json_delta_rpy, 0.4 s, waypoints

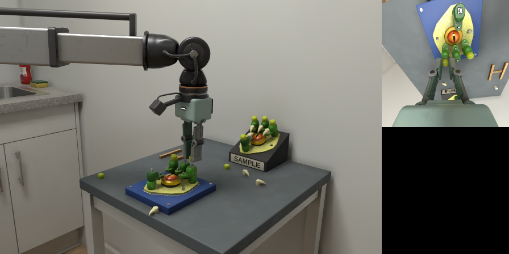R 566 -583 95, 0 0 -100, 17 99 0, 14. Base. Camera 1 -1083 366, 72 64 -27, 67 -74 1

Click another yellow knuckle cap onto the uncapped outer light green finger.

{"arm": {"position": {"x": -0.1, "y": -0.2, "z": -4.2}, "rotation": {"roll": -0.4, "pitch": 0.2, "yaw": 0.0}, "grip": 0.07}, "base": {"forward": -0.1, "left": 0.0, "turn_left": 0.0}}
